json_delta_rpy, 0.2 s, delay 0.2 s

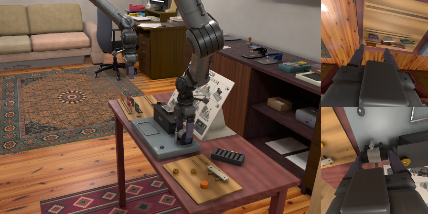R 215 -193 89, 0 0 -100, 17 99 0, 80. L 267 398 171, 0 0 -100, -27 -96 0, 59. Base. Camera -540 -1175 718, 50 77 -39, 84 -54 1

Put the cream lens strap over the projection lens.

{"right": {"position": {"x": 0.0, "y": -0.1, "z": 21.0}, "rotation": {"roll": 0.0, "pitch": 0.0, "yaw": -0.5}, "grip": 0.78}}
